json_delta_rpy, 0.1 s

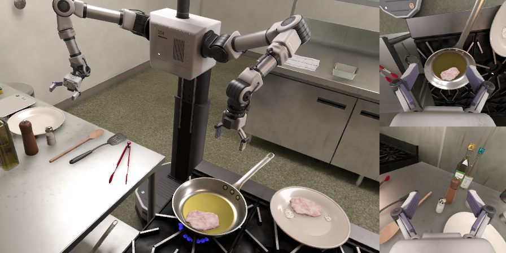R 564 -300 213, 90 41 -12, 43 -87 26, 96. L 442 503 245, -2 -1 -100, 10 100 -1, 96. Camera 1325 843 917, -72 -42 -55, -55 83 8

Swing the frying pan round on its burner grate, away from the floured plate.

{"right": {"position": {"x": 0.0, "y": 0.4, "z": 0.1}}, "left": {"position": {"x": -0.3, "y": 14.2, "z": -17.0}, "rotation": {"roll": -0.1, "pitch": -0.2, "yaw": -2.4}}}
